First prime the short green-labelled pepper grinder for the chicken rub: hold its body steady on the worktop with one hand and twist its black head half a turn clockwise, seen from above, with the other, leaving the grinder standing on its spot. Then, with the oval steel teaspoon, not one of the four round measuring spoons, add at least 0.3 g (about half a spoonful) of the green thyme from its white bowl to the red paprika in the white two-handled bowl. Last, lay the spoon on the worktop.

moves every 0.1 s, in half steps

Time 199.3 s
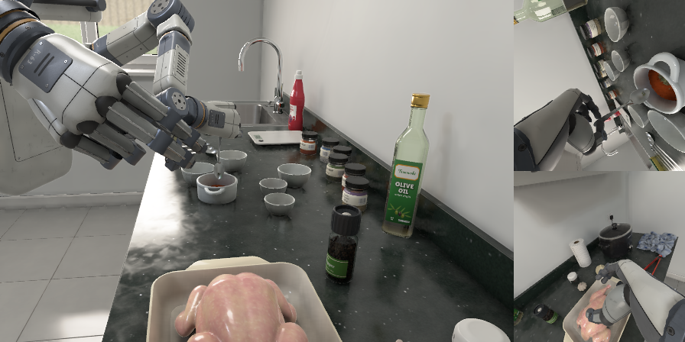C521 R481527340565565539552500415059t514510624i524583626m507583625r490540566l479539559e374522333 L482559473491538592401489495000t518463607i519445607m506456567r490458559l478459554e453499478

L523480550452496507500
L537486558452494505500
L557496561460488502500
L571506561468484498500
L581514561474482496500
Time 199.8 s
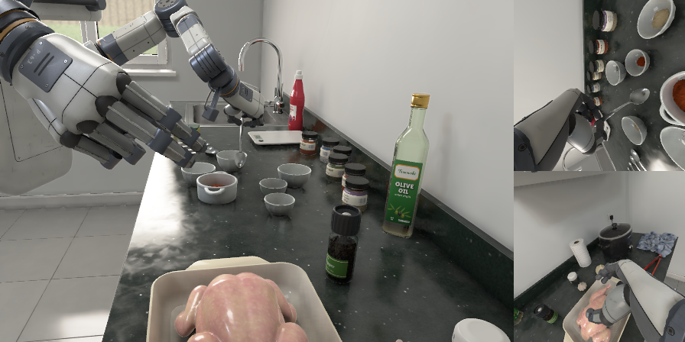C521 R481527340565565539552500415059t514510624i524583626m507583625r490540566l479539559e374522333 L496559487482569570402485491000t518463607i519445607m506456567r490458559l478459554e450496506

L585516561476480494500e509546548
L587518563476480492500e512556540
L585518563478480492500e512556528
L577516555480482494500e514544510
L565514545484484494500
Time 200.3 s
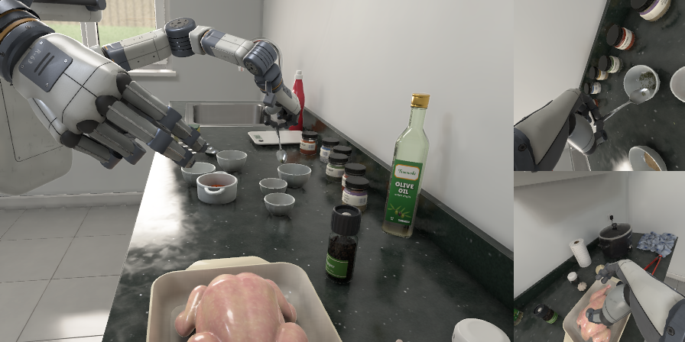C521 R481526340565565539552500415059t514510624i524583626m507583625r490540566l479539559e374522333 L518564503475583549404486475000t518463607i519445607m506456567r490458559l478459554e453509515

L546510531488490496500t500496498i500502499
L528506518492494496500
L514504508
hold
hold
hold
